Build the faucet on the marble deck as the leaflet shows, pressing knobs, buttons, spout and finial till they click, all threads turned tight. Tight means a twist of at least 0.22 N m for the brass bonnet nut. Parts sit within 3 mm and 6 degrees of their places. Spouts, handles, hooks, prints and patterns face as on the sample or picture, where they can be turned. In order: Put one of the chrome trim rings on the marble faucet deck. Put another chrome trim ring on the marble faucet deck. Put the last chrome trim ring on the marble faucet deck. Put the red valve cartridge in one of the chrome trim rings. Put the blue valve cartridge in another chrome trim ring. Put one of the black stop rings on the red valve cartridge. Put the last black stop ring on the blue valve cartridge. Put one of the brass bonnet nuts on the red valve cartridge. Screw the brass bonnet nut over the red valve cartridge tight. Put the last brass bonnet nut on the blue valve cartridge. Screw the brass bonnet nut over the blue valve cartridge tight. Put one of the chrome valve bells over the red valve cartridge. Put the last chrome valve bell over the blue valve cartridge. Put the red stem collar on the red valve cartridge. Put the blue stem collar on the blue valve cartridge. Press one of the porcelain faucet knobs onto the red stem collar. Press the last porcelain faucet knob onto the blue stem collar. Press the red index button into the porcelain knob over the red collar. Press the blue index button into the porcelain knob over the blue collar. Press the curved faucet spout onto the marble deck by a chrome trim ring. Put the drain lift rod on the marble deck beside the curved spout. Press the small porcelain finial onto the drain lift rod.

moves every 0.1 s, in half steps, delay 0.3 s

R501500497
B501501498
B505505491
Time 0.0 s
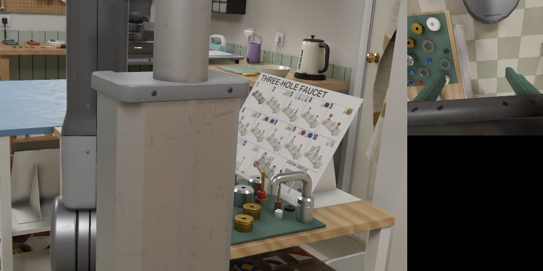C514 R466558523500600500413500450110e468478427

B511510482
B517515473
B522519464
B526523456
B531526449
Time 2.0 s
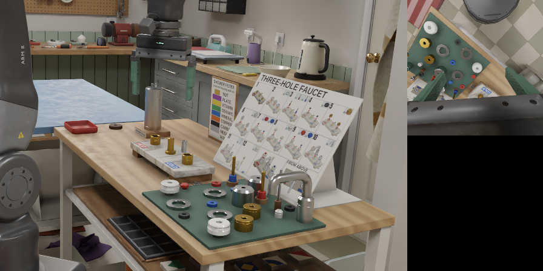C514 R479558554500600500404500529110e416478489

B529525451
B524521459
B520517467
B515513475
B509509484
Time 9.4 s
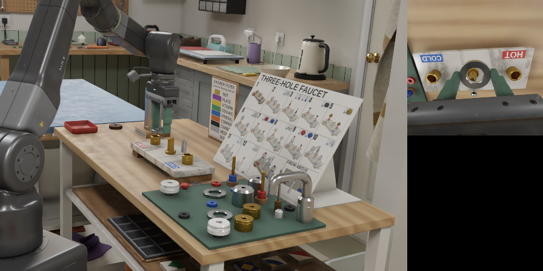C514 R472598637500600499448501585056e427494567

R487532552
R494526524
R498512505
R499500498500500500500
hold
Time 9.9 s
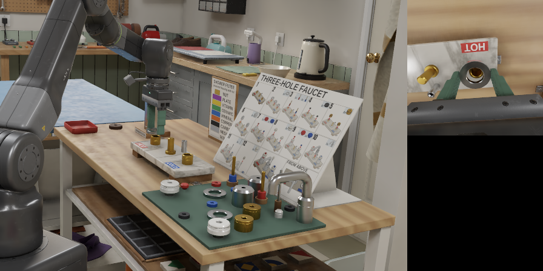C514 R467605658500600500450500587056e427506584

hold
hold
hold
R500498496
hold
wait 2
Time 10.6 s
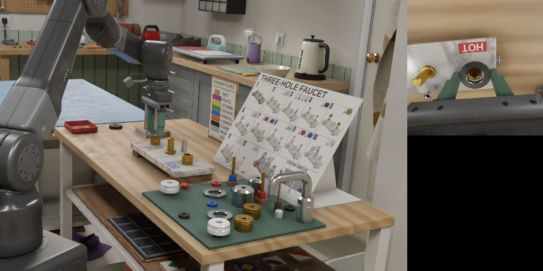C514 R467606658500600500450500587056e427507585

R501498497
R503500497
R503508497
R501518497
R499526498
R499528498
R499522498
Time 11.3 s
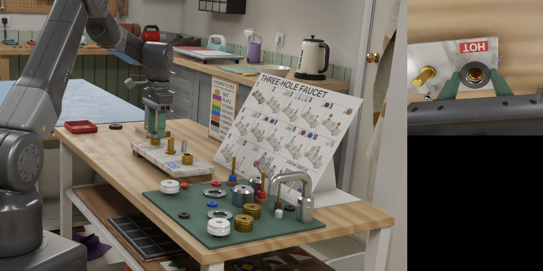C514 R468607658500600500450500587056e427507585

R499516498
R501508497
R501502497
hold
R499500498
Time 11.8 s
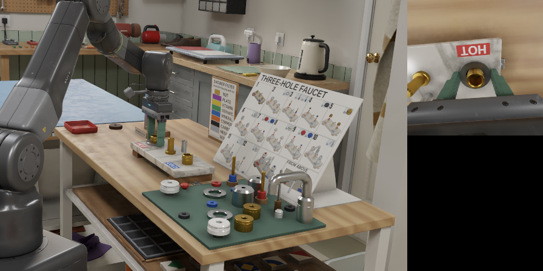C514 R468614658500600500450500587056e428510588

R499500498500500500514
hold
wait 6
R499494498
R500474496
R505452490
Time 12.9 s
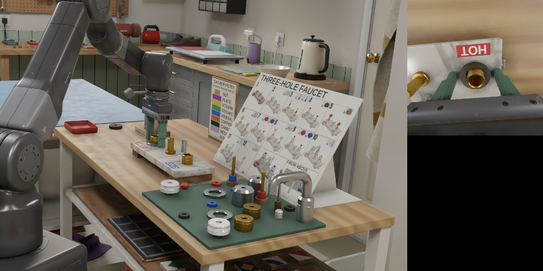C514 R468614658500600500450500587070e428510588

R517434470
R529428446500502500500
R540444425
R548464411500502500503
R552482406500504500500
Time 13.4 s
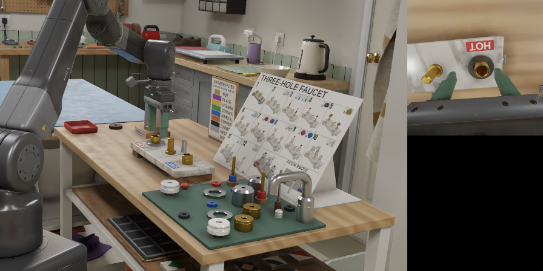C514 R470603654500600500450500587070e428506583

R551494404500504500500
R551504404500504500500
R549508404500504500500
R549514404497504499500
R550518406497504499500
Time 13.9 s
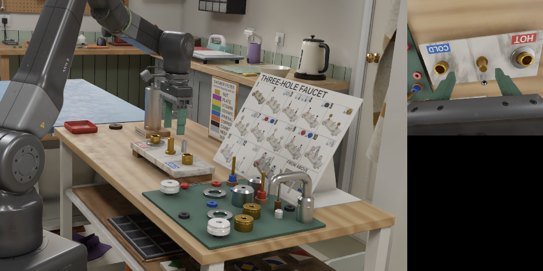C514 R484597629500600500453500588073e431495567

R550524406500504500500
R550526406500504500500
R548530407
R547534410499502498500
R545540415499502498500
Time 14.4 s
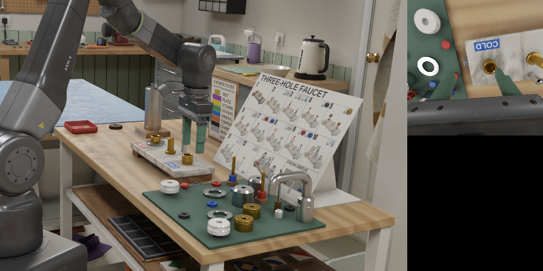C514 R497602604499600500456500590073e437492556

R541542421
R531540441
R518534463
R504520483
hold
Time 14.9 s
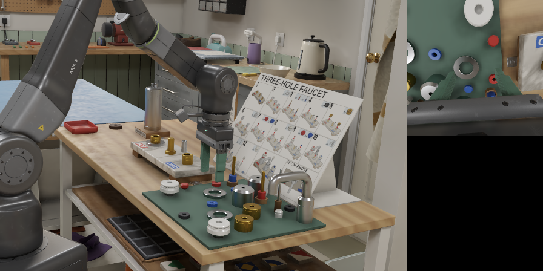C514 R510613581500600500458500591073e446493550

R498498501500502500500
hold
R499500498
R497510499
R498520501
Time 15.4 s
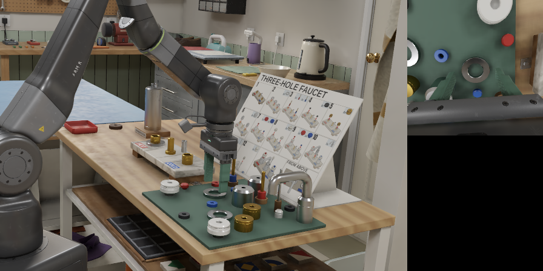C514 R511616578500600500458500591073e450495550

R499522503
R498518501
R497510499
hold
hold
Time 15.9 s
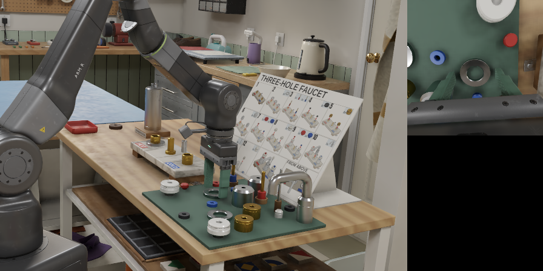C514 R512621578500600500459500591073e452496552

R497498499500500500460
R497498499500500500460
R498498501500500500460
hold
R497500499500500500460
R497500499500500500490
R497496499500500500490
